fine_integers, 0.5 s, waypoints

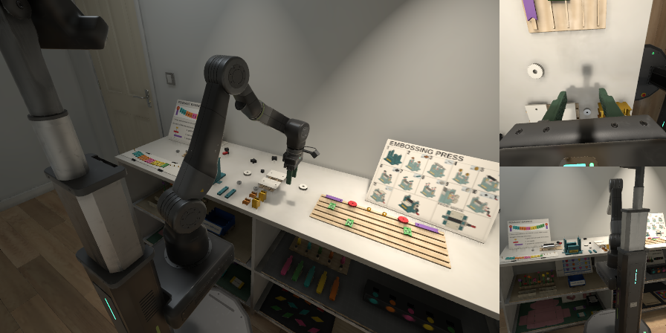R 514 -194 124, 0 1 -100, -100 -4 0, 57. Base. Camera -310 -474 654, 75 45 -49, 52 -85 1
51358,-19417,12351,-22618,21674,81,5686,0,0,0

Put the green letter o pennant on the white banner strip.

53861,-39464,8413,-22644,21707,1,5686,3,-23,0
